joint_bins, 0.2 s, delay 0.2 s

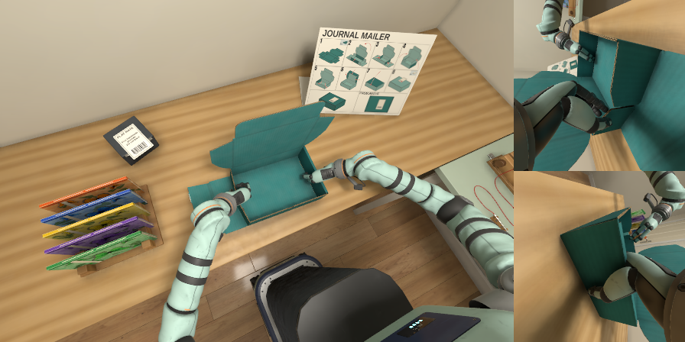R joints 33 41 -35 101 78 -60 -42, 506 -123 19, 47 3 -88, 3 100 4, 3, tips 12 29 104, 18 44 105, 5 45 105. L joints 37 43 -29 102 84 -66 -48, 539 146 76, 57 -3 -82, 4 100 0, 11, tips 12 -25 105, 18 -47 106, 3 -50 105. Torso joints 246. Base. Camera 345 229 774, 30 -22 -93, -41 -91 9

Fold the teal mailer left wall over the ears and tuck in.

128 128 128 128 128 128 128 0 128 128 128 128 128 128 128 128 128 134 136 127 125 145 119 154 126 128 127 128 128 128 128 128 127 128 128 128 128 128
